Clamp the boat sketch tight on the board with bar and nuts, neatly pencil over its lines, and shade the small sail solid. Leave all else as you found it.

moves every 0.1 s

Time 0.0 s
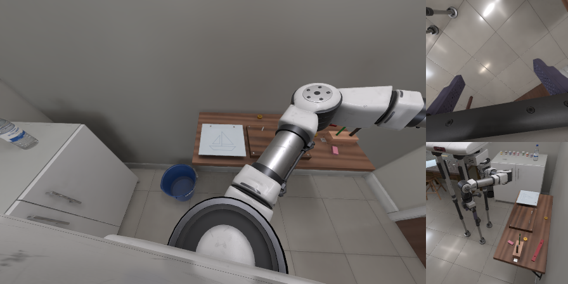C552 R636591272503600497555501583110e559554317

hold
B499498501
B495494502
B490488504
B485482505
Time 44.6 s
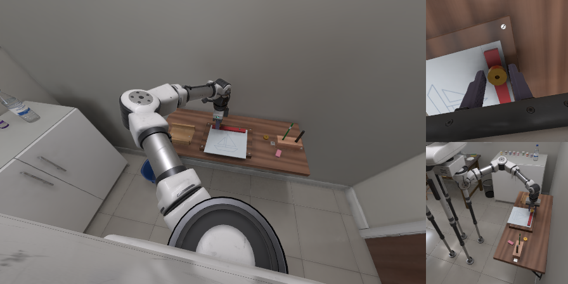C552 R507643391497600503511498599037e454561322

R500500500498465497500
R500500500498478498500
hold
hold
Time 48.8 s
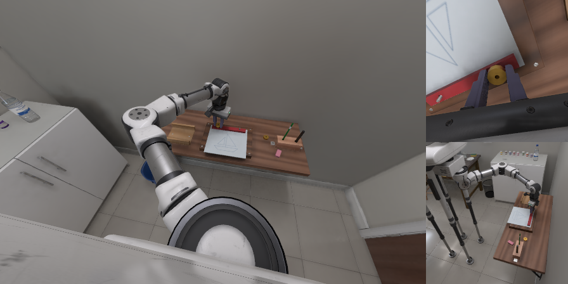C552 R507643391500600500411500546027e450574321

Re500497502
R500500500500503500500
hold
hold
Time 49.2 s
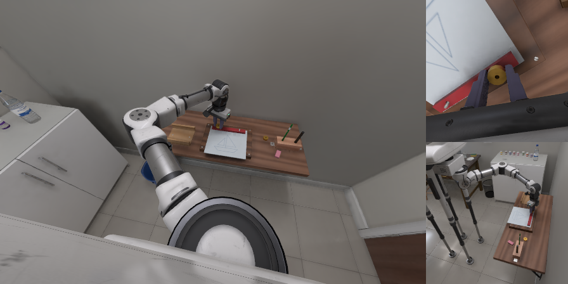C552 R507645391500600500417500555027e450574321

R500500501500500500510
hold
hold
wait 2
R500500500
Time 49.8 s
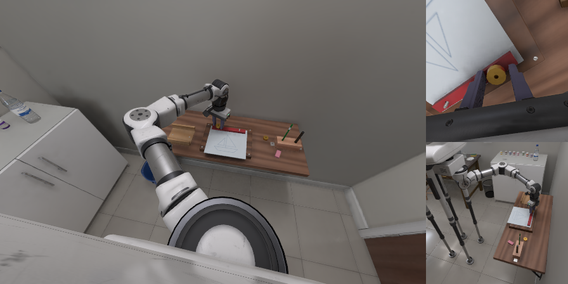C552 R507645391500600500417500555037e451574321

R500500499500494500500
R500500499500483500500
R500500500500468500500e501499501
R500500500500454500500
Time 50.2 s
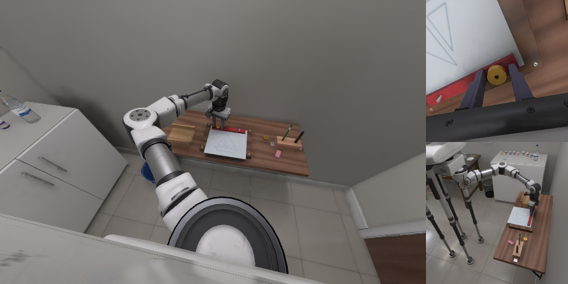C552 R507645391500600500406500535037e450574321

R500500500500445500500e501498501
R500500500500442500500
R500500500500441501500
R500501500500441500500
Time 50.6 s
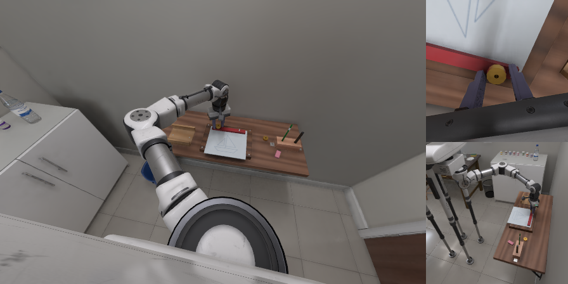C552 R507645391500600500409500458037e451575321

R500500500500441500500
R500500500500441500500
R500500500500442500500
R500500500500442500500
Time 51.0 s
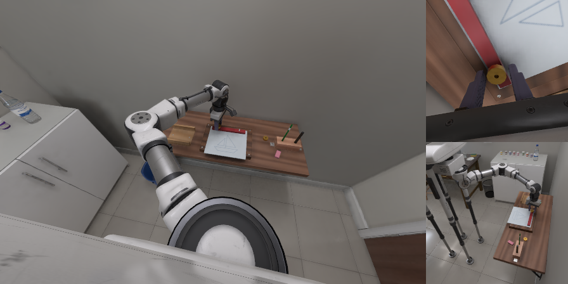C552 R507646391500600500469500405037e450578321

R500500500500441501500
R500500500500441501500
R500500500500441500500
R500500500500441500500
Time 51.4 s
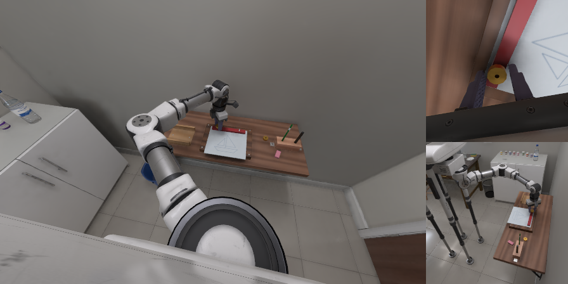C552 R507646391499600500549500413037e450580321

R500500500500442500500
R501500500500442500500
R500500500500441500500
R500500500500441500500
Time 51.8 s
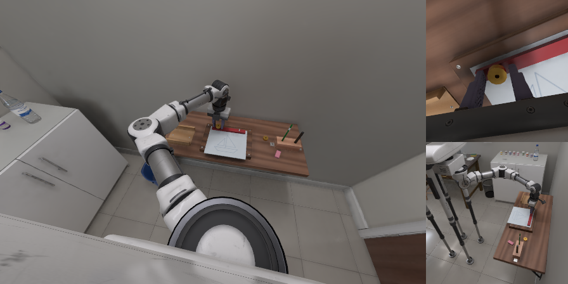C552 R507646391500600500597500476037e450583321

R500500500500441500500
R500500500500442500500
R500500500500442501500
R500500500500441500500
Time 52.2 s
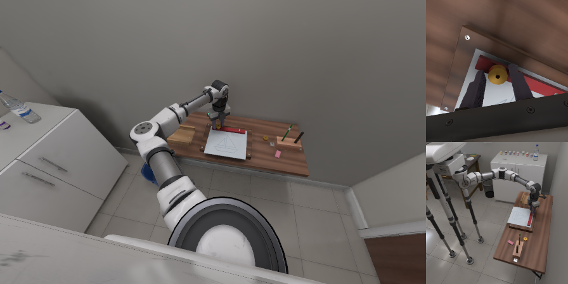C552 R506646391500600500589500546037e451587320

R500500500500441500500
R500500500500441500500e499452504
R500500500500442500500
R497498500501440501500
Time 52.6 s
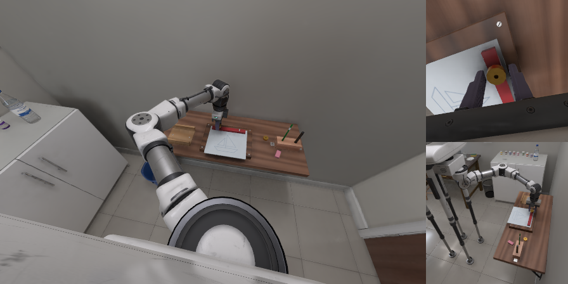C552 R507645391499600500518500598037e451577321

R500501499500446500500
R500500501500458500500
R500500500500473500500
R499500500500488500500
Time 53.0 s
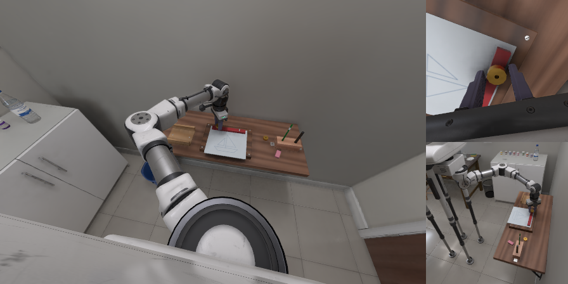C552 R507645391500600500458500591037e450578321

R500500500500497500500
hold
R500500500500500500463
hold
R500500500
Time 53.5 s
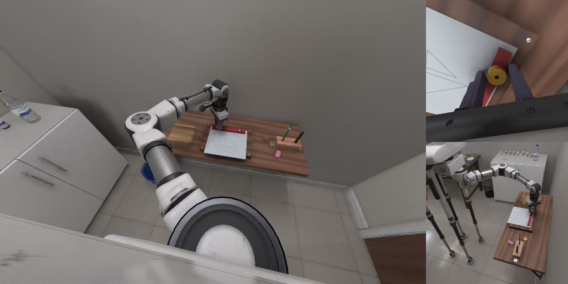C552 R506645391500600500455500589037e450578321

hold
hold
hold
hold
hold
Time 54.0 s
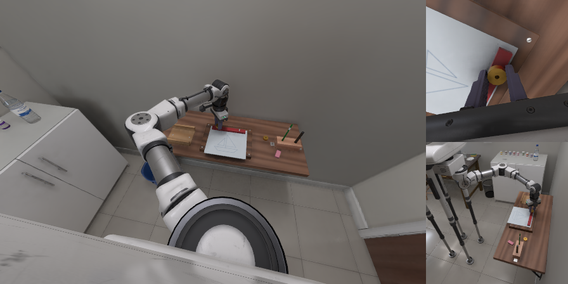C552 R507645391500600500455500589028e450578321

R500500500500506500500
R500500500500517500500
R500500500500531500500
R500500500500545500500
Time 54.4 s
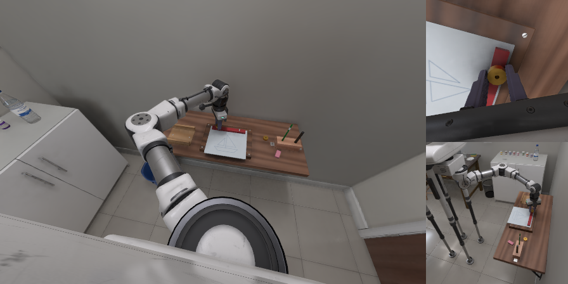C552 R507645391499600500476500597028e450578321

R500500500500554500500
R500500500500557500500
R500500500500558500500
R500500500500558500500
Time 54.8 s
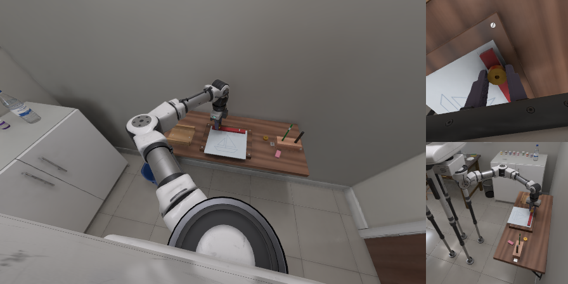C552 R507645391499600500551500586028e450580321

R500500499500558500500
R500500499499558500500
R500500499499558500500
R500500499499557500500
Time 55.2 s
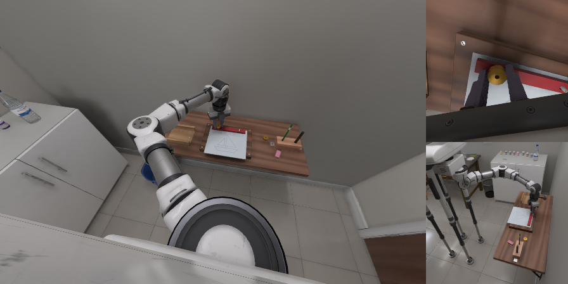C552 R507645391499600500598501522028e450582321

R499500499499557500500
R499500499499558500500
R499500499499558500500
R499500499499558500500
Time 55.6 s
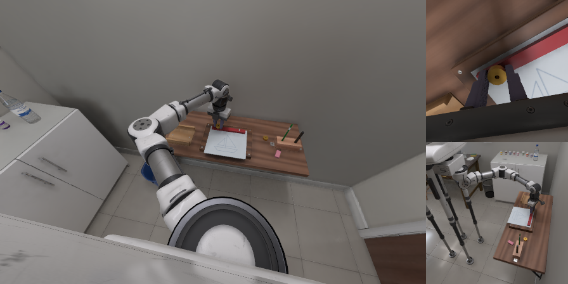C552 R507645391499600500583501445028e450583321

R499500499499558500500
R499500499499558500500
R499500499499558500500
R499500500499557500500
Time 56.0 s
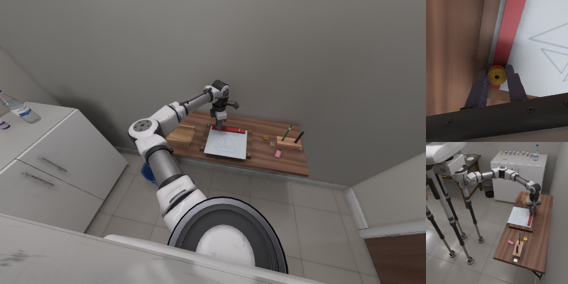C552 R507645391500600500517500401028e450584321

R498500500499557500500
R498500500499558500500
R498500500500558500500
R499500500500558501500
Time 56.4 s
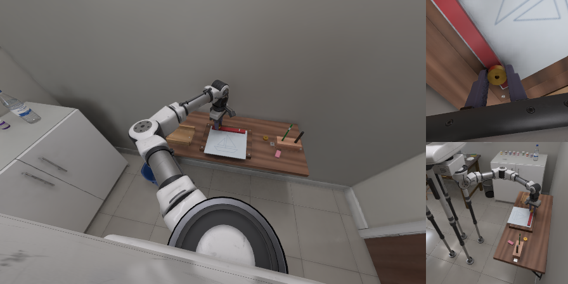C552 R507645391500600500441500420028e450585320

R499500500500557501500
R499500500500557500500
R499500501500558500500
R499500501500558500500
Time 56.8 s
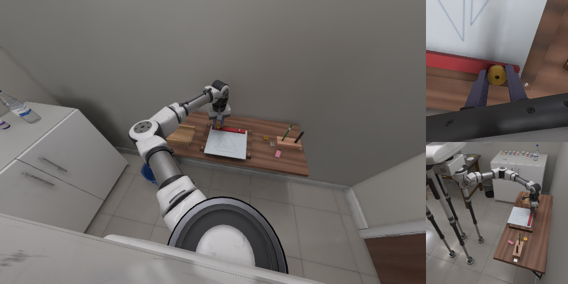C552 R507645391500600500401500487028e450586320

R499500501500552500500
R499500501500541500500
R499500501500526500500
R500500501500512500500
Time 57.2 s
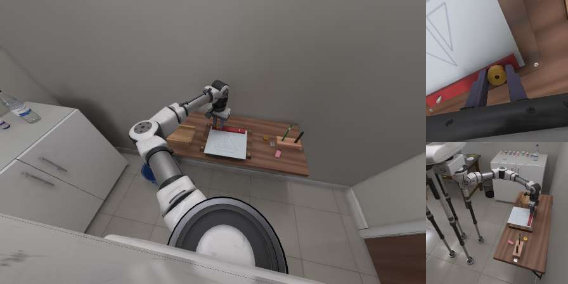C552 R507645391500600500410500544028e450586320

hold
hold
R500500501500499500510
R500500501500499500509
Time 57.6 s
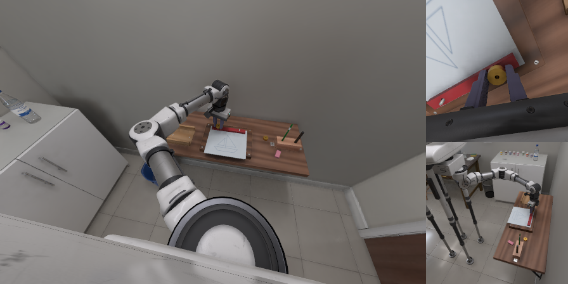C552 R507645391500600500412500547028e450586320

hold
R500500500
R500500500500498500500
R500500500500489500500
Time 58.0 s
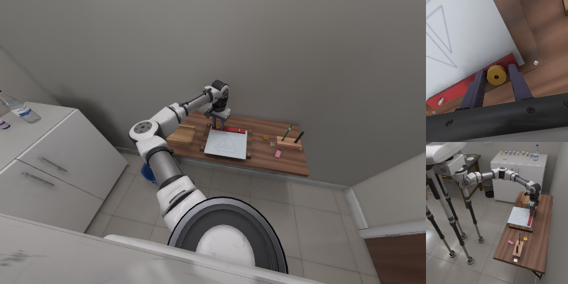C552 R506645391500600500411500545037e450586320

R500500500500476500500
R500500500500460500500e500501500
R500500500500449500500
R500500500500443500500
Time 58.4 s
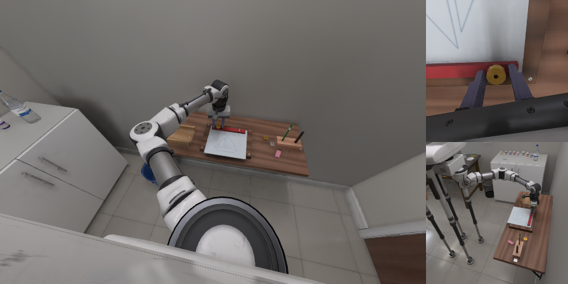C552 R506645391500600500401500488037e450587320

R500500500500442500500e501505500
R500500500500441501500
R500500500500441501500
R501500500500441500500e501505500
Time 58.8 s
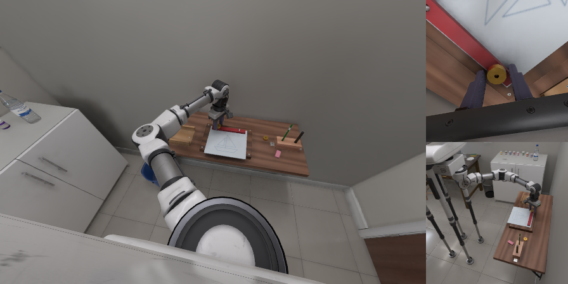C552 R507645391499600500441500419037e451589320

R500500500500442500500
R500500500500442500500
R500500499500441500500e501507499
R500500500500441500500
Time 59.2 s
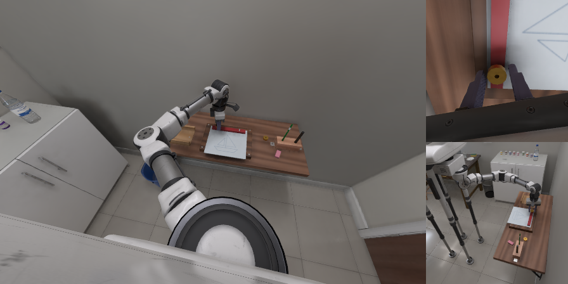C552 R507645391500600500519500402037e451592320

R500500500500441500500e501506499
R500501500500442500500
R500500500500442501500e502506500
R500500500500441500500
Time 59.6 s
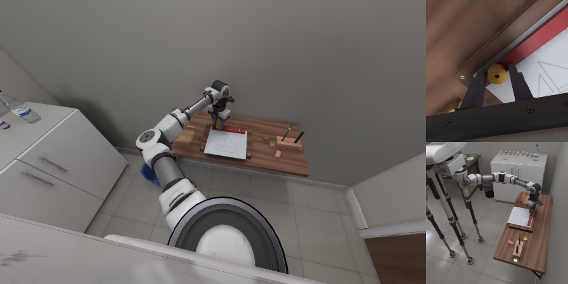C552 R507645391499600500585500447037e452595320

R500500500500441500500e502506500
R500500500500441500500
R500500500500442500500
R500501499500442500500e503511499
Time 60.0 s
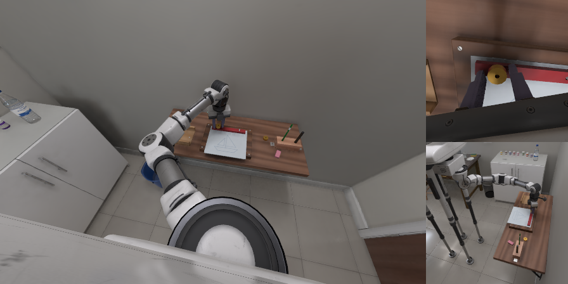C552 R507645391500600500597500526037e453599319

R500500500500442500500
R500500500500441500500e504509500
R500500500500441500500
R500500500500441500500e502502501
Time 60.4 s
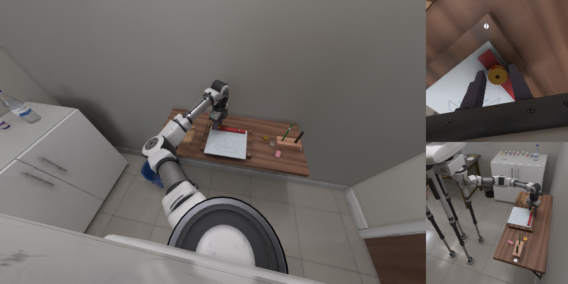C552 R507645391500600500546500589037e454603319

R501500500500442500500e500497501
R500500500500442501500
R500500500500443500500e503508499
R500501500500452500500
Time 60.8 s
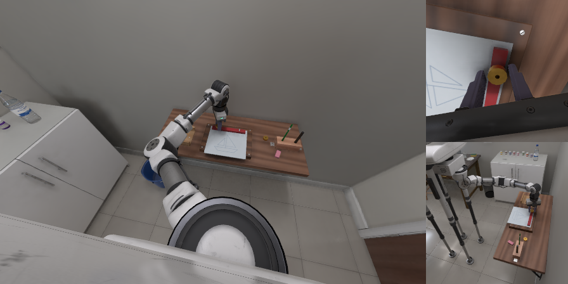C552 R507645391500600500469500595037e455604319

R500500500500465500500
R500500500500481500500
hold
hold
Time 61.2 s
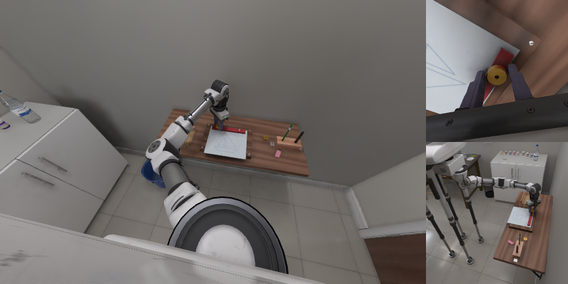C552 R507645391500600500447500585037e456606319

R500500500500500500463
hold
hold
hold
hold
